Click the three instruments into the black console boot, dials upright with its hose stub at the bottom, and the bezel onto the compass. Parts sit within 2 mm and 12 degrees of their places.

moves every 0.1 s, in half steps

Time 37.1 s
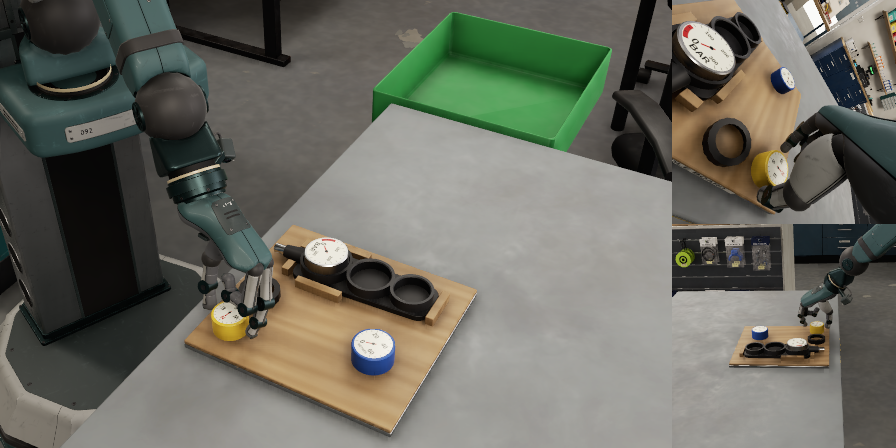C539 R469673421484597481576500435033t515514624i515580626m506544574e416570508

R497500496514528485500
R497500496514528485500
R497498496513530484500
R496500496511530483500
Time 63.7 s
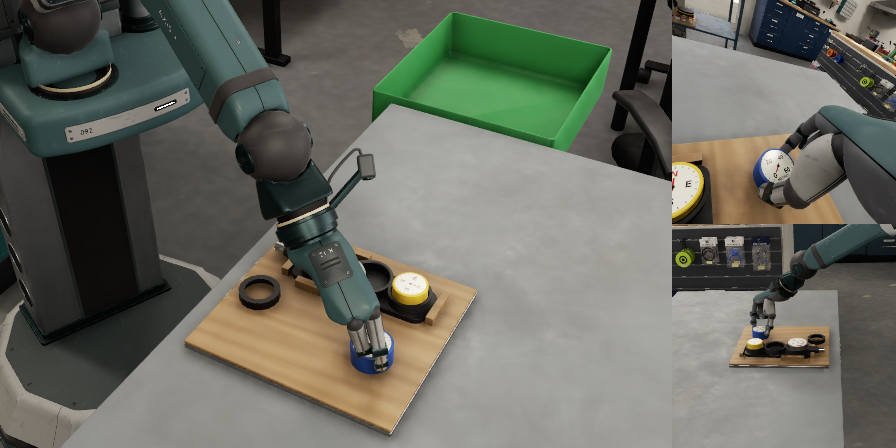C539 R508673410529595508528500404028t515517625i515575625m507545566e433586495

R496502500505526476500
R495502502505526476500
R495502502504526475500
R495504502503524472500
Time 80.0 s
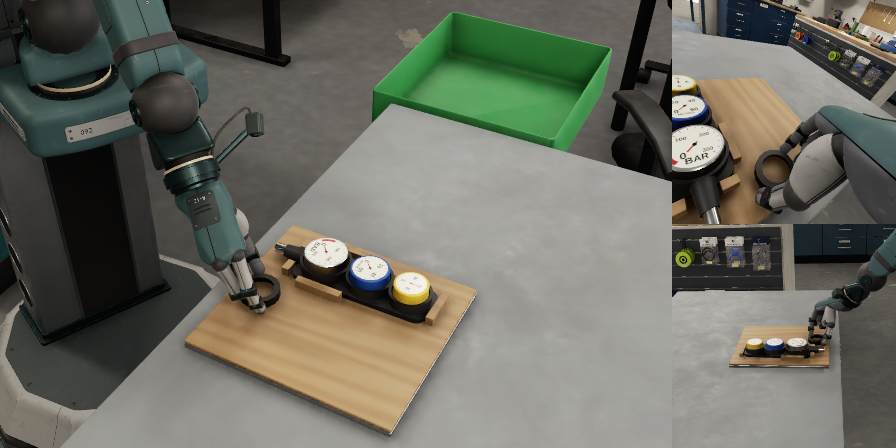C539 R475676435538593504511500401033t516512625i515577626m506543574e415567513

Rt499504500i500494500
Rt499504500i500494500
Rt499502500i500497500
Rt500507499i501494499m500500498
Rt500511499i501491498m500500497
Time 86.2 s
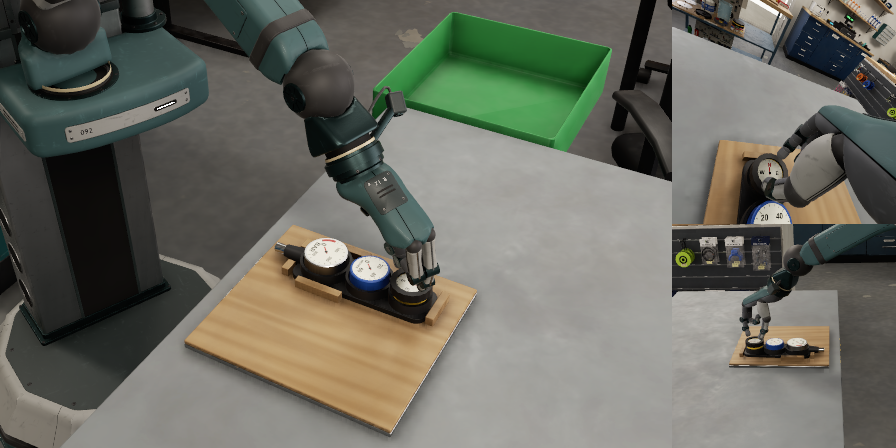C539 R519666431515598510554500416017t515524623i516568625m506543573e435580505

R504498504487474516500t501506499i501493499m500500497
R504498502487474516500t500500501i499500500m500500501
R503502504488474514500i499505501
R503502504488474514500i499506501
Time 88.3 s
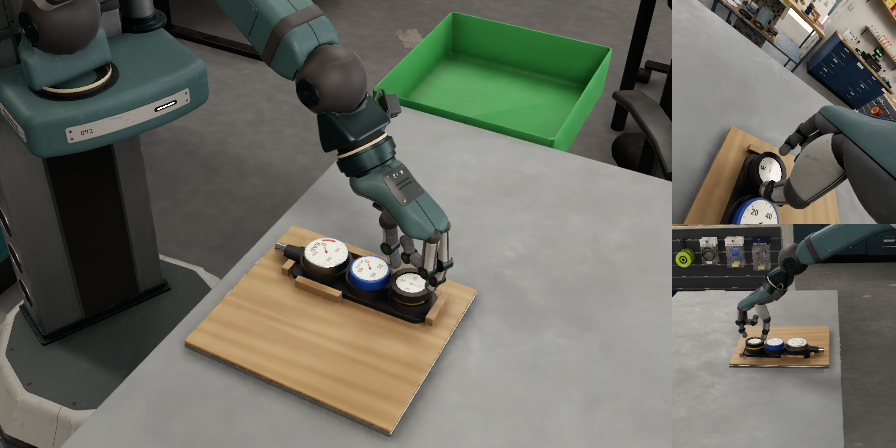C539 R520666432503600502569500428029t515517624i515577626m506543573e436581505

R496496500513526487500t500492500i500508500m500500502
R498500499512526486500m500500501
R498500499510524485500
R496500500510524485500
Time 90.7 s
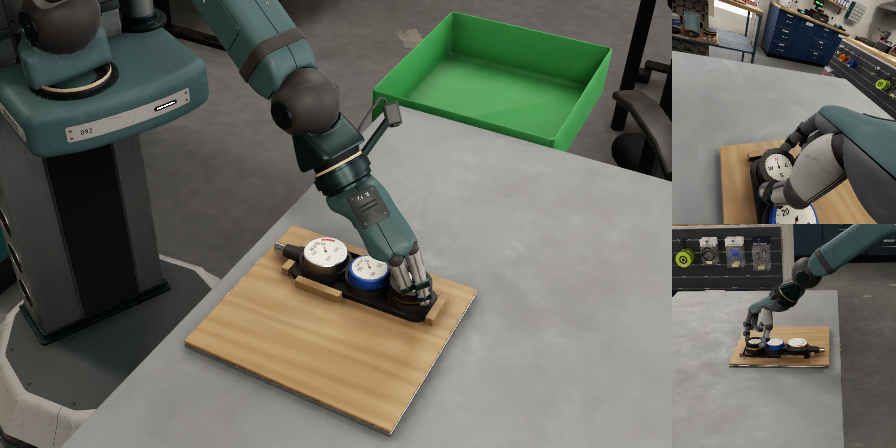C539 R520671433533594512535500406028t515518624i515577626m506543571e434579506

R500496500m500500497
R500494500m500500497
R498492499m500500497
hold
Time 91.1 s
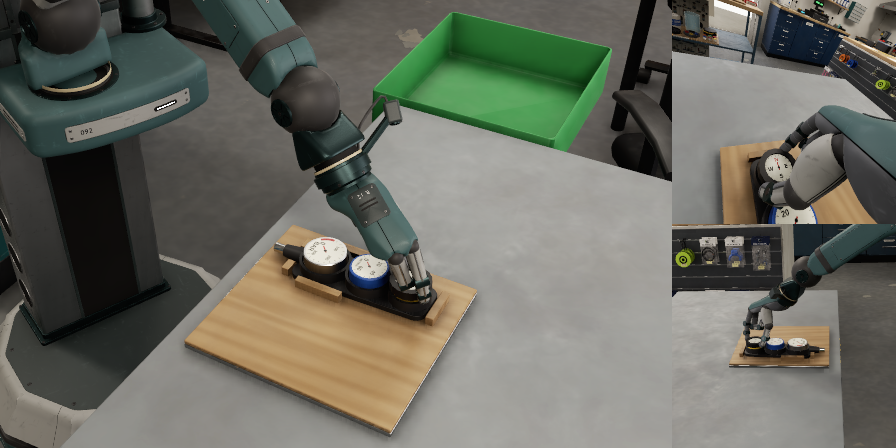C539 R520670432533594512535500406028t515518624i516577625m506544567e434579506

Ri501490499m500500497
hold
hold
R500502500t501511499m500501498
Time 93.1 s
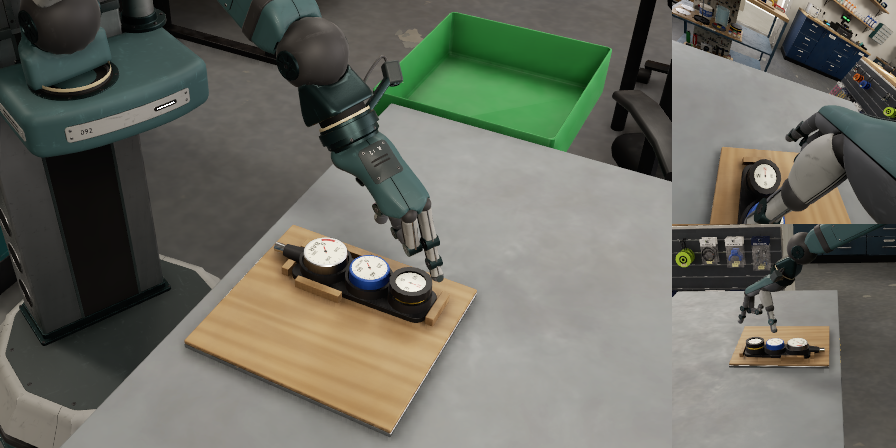C539 R518657434517598510552500415069t515488623i515602625m506543574e432576509

R487460516489474517500
R484464519487474516500
R479466523488474514500
R478468527488474514500
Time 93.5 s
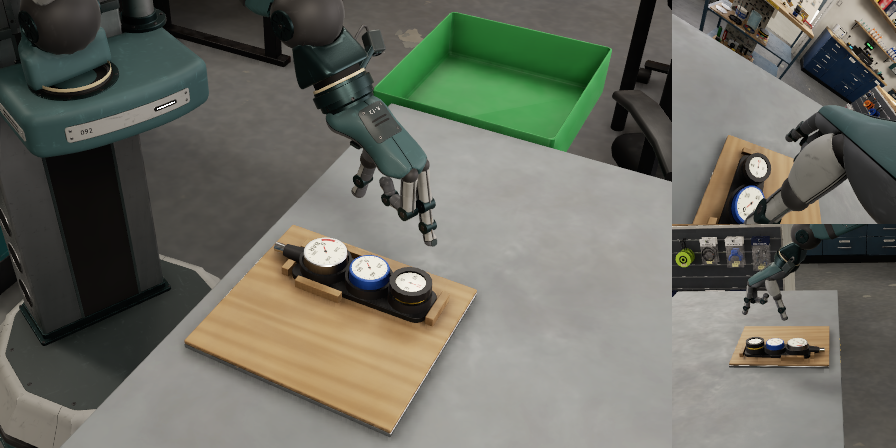C539 R514649438504600503568500427070t515488623i515602625m506543574e428572513

R476472526489476512500
R485484517494486508500
R495494506
hold
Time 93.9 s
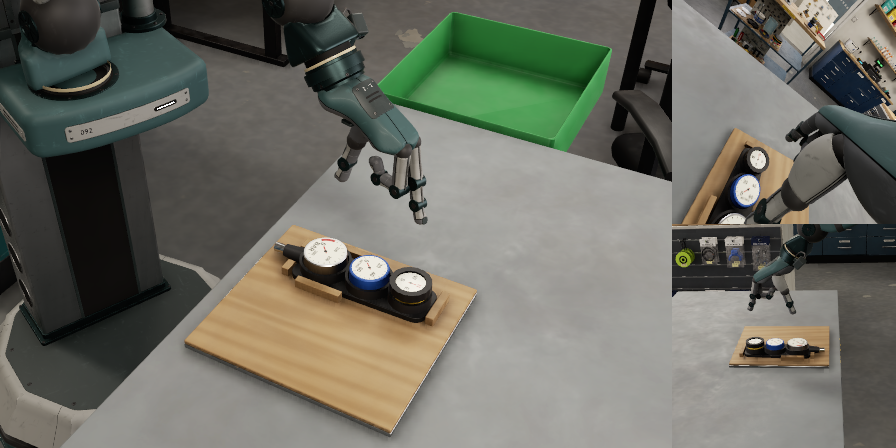C539 R511646441499600499575500433070t515488623i515602625m506543574e425569516

R500500500500500500500
hold
hold
hold
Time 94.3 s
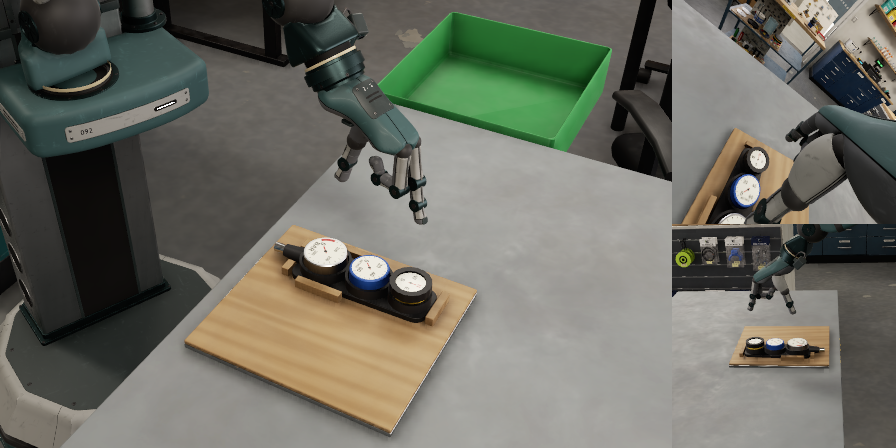C539 R511646441499600499575500433070t515488623i515602625m506543574e425569516

hold
hold
hold
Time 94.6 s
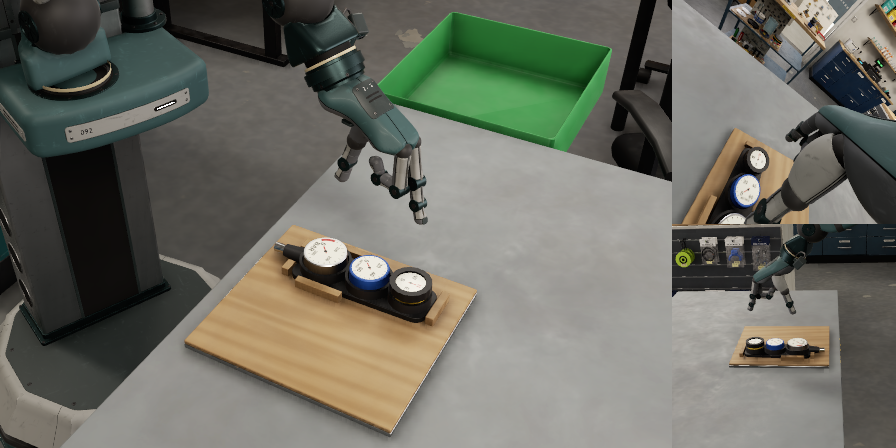C539 R511646441499600499575500433070t515488623i515602625m506543574e425569516

hold
hold
hold
hold
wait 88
done
